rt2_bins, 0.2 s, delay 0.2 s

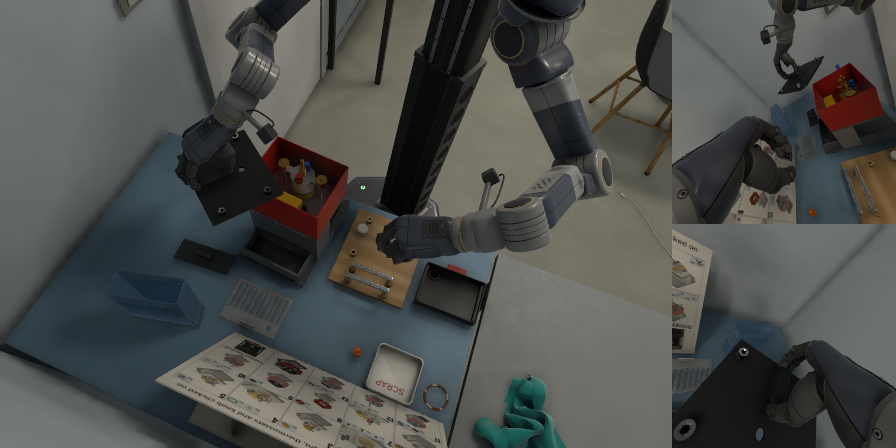R 593 -99 325, 8 -3 -100, 96 -27 8, 55, tips 15 11 124, 24 82 126, 7 82 125, -10 43 56, -22 42 50. L 457 274 332, 15 -22 -96, -55 79 -26, 19, tips 15 -30 124, 23 -64 125, 6 -64 126, -10 -40 66, -21 -39 59. Base. Camera 812 415 1068, -37 -31 -88, -68 73 4

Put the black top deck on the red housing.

0 129 127 127 128 128 128 147 128 128 128 128 128 128 128 128 128 128 128 128 128 128 128 129 127 128 128 128 128 203 128 128 128 128 128 128 128 128 128 128 128 128 128 128 128 128 128 128
